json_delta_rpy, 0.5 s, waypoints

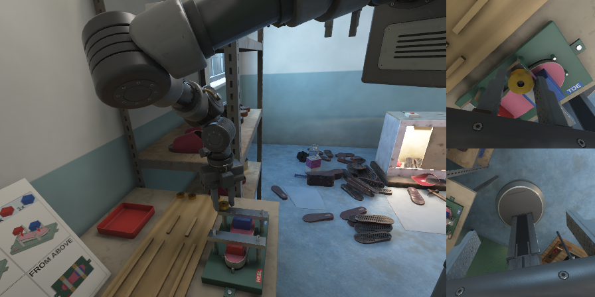R 377 -88 537, 0 0 -100, 0 -100 0, 110. L 326 399 103, 0 0 -100, -12 -99 0, 36. Base. Camera -138 632 488, 82 -43 -38, -48 -87 -6

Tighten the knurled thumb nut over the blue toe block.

{"right": {"position": {"x": 0.1, "y": 0.0, "z": 0.0}}, "left": {"position": {"x": -0.4, "y": -0.2, "z": 0.1}, "rotation": {"roll": 0.0, "pitch": 0.0, "yaw": -17.7}, "grip": 0.17}}
